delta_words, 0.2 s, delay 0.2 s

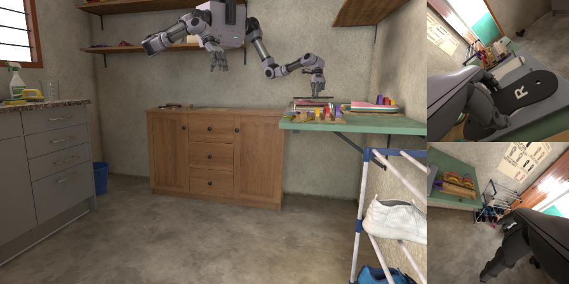R 25 -54 1469, 0 100 0, 56 0 -83, 96, tips 15 -12 123, 26 105 124, 5 106 125, -16 106 122, -40 102 103. L 603 97 1706, -1 100 -1, 23 1 97, 60, tips 15 -7 124, 23 -80 126, 5 -84 125, -12 -41 56, -27 -39 52. Base. Camera 1049, 0 22 98, 100 0 0

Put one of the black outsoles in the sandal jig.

R right 0 tipaway 0 L left 32 up 1 near 98 tipright 1 close 15t500483499i499508499m500508499r500499499l500499499 B500500500
